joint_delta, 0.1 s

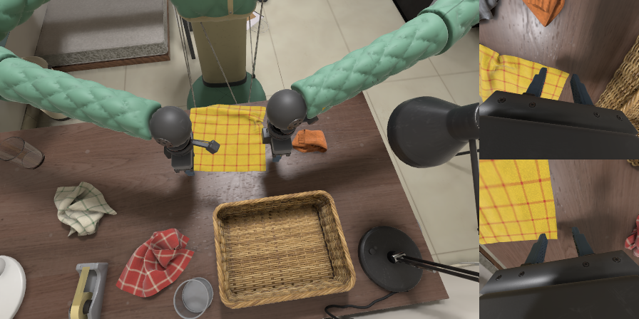R joints 88 40 -100 111 -96 80 -19, 713 -113 82, 0 0 -100, 100 0 0, 49. L joints 93 43 -106 114 86 -76 -19, 693 140 82, 0 0 -100, 100 0 0, 47. Torso joints 585. Base. Camera 997 16 740, -40 2 -92, 9 100 -1

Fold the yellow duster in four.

R496513497516493498515500 L496490501495498502495500 B500500500
